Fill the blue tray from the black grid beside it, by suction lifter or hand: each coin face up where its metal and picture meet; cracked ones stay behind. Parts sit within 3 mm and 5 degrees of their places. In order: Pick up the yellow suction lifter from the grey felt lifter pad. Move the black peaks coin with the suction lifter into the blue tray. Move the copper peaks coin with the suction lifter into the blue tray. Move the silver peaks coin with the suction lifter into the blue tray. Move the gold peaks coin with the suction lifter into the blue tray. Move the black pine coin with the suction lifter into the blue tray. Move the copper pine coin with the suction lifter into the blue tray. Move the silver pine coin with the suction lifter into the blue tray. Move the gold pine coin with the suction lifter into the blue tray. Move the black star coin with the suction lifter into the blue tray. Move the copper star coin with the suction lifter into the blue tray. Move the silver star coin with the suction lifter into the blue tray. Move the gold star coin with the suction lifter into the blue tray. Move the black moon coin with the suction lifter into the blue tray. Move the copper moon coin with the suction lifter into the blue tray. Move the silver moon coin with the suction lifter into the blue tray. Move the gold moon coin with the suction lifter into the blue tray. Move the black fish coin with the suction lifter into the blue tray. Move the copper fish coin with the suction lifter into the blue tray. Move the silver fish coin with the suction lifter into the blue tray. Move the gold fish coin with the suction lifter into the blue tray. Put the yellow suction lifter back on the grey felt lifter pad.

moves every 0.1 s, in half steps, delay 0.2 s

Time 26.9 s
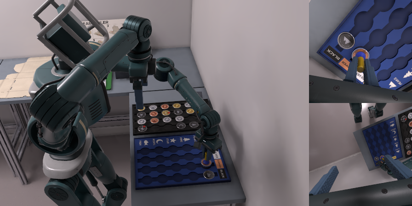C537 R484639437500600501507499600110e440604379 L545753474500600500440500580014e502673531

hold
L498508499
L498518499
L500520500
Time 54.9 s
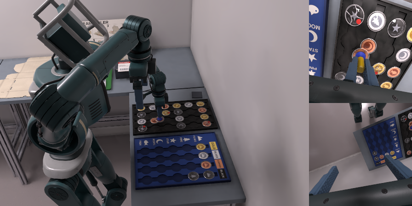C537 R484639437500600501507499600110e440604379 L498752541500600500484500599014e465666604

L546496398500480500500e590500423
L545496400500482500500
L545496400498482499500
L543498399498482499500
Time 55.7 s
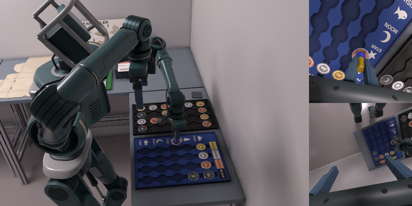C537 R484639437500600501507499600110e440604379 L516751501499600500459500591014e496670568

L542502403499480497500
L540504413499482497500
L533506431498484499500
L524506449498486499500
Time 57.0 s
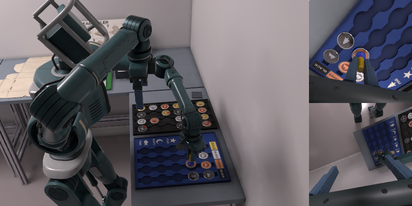C537 R484639437500600501507499600110e440604379 L529754473500600500441500581014e502675540

L500516500
L498514499
L500510500497500501500
L501504503487500499500
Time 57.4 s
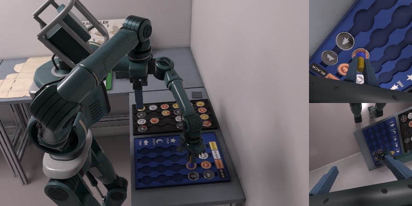C537 R484639437500600501507499600110e440604379 L529757473500600500441500581014e501677539

L500500506477500498500
L499502508471500497500
L498502510470500499500
L500502506479500498500
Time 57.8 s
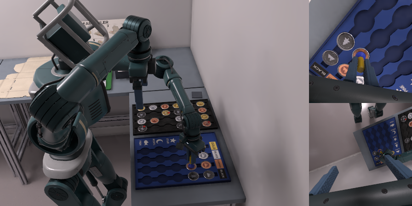C537 R484639437500600501507499600110e440604379 L529757474501599487441512580014e500679547

hold
hold
hold
L500494500
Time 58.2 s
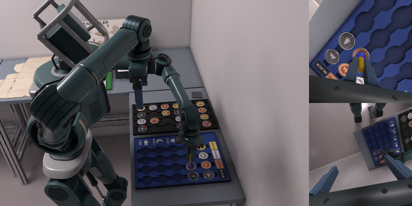C537 R484639437500600501507499600110e440604379 L529757475502597478441519578014e499680553

L497486503e503484503
L487484516502492501500
L474486535503482503500
L458490559505474504500
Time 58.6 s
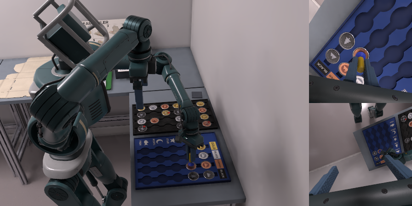C537 R484639437500600501507499600110e440604379 L528755476502598478439519577014e499677555

L446492578507472505500
L436494587507472505500
L433496590507472505500
L432496592507472503500
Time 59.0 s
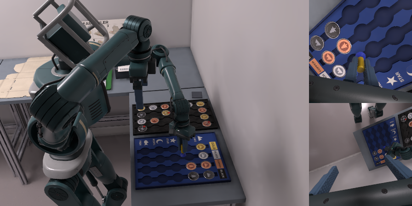C537 R484639437500600501507499600110e440604379 L517753491503598483425514564014e495674569

L432498594507472503500
L432498592507472505500
L430498591507472505500
L430500591507472505500e431488572
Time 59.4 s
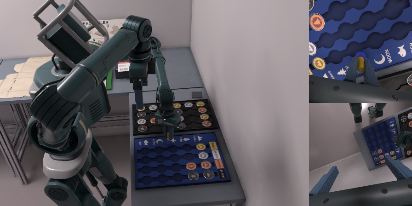C537 R484639437500600501507499600110e440604379 L502752511504599488413509548014e484672587

L430502593507472505500e421490570
L432502594507472505500e413492565
L432504594507472505500e403490563
L434504588507472505500
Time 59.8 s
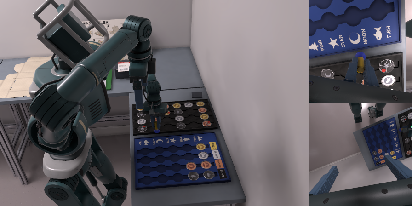C537 R484639437500600501507499600110e440604379 L487752530503600493404505529014e467670602

L438504581507472505500
L449506566507474505500
L464508548506478502500
L481506527504488501500
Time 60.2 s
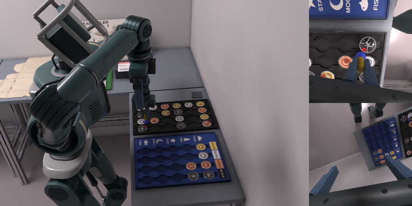C537 R484639437500600501507499600110e440604379 L475753547501600498400501509014e446668612

hold
hold
L500500500
L500502500
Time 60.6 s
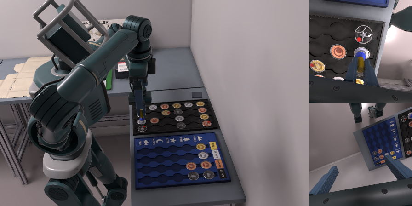C537 R484639437500600501507499600110e440604379 L472754551500600500400500504014e442668613

L496512500
L494522500
L496520500
L500514500
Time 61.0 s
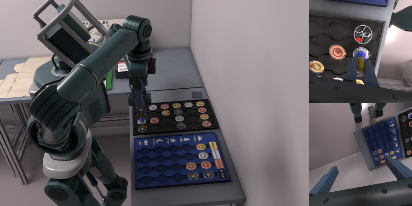C537 R484639437500600501507499600110e440604379 L471756551500600500400500504014e443669613

hold
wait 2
L500502500
L500500500
L500498500
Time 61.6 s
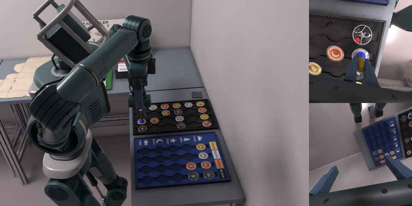C537 R484639437500600501507499600110e440604379 L471757551500600500400500504014e443669612

L500494500
L500486500
L503482499
L514482486500508500500
L527486470502518501500
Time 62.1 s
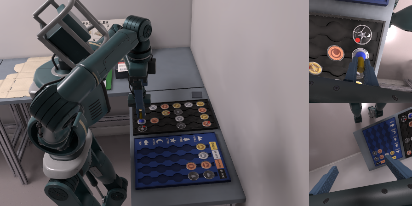C537 R484639437500600501507499600110e440604379 L471755551500600500400500504014e442668613

L545490451502526501500
L557492436500528500500e599506461
L562492428500530500500e606504447
L568492423500530500500e603502439
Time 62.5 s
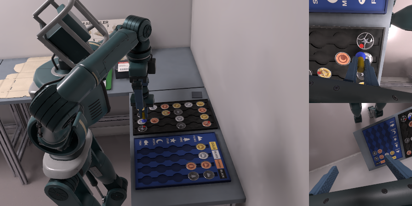C537 R484639437500600501507499600110e440604379 L478753543500600500402500518014e457670607

L569494422500528500500e594502434
L569496422498528499500e583502429
L569498422498530499500e576498426
L568498423500530500500e568498425
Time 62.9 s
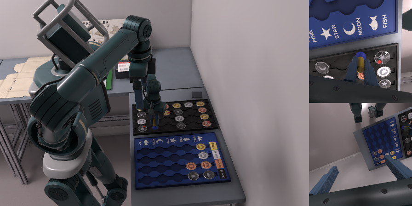C537 R484639437500600501507499600110e440604379 L494751525500600500409500541014e478670593

L569498422500528500500e559502424
L569498422500528500500
L568502423500528500500
L568502423498530499500
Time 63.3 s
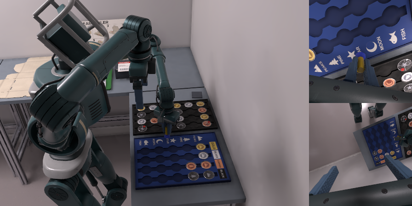C537 R484639437500600501507499600110e440604379 L507751510499600500418499557014e491670577

L565504426498530499500
L561504431500528500500
L549506446501526498500
L534508462499522497500
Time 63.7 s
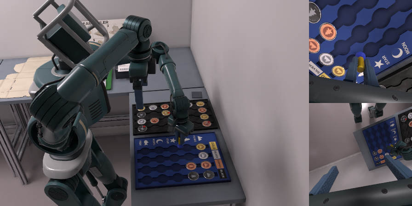C537 R484639437500600501507499600110e440604379 L523752492499600500434499575014e499673559

L519506479499514497500
hold
hold
hold
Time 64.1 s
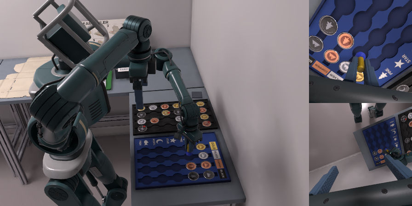C537 R484639437500600501507499600110e440604379 L528753487500600500443500582014e500674553

L499490502
L499482504500498500500
L488484515500490500500
L474490529499482502500
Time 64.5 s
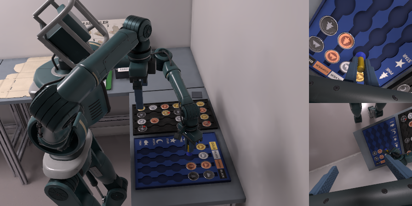C537 R484639437500600501507499600110e440604379 L528752487500600500443500582014e500673554

L458494548500474500500
L445496564500472500500
L435500574500472500500
L432500577499470502500
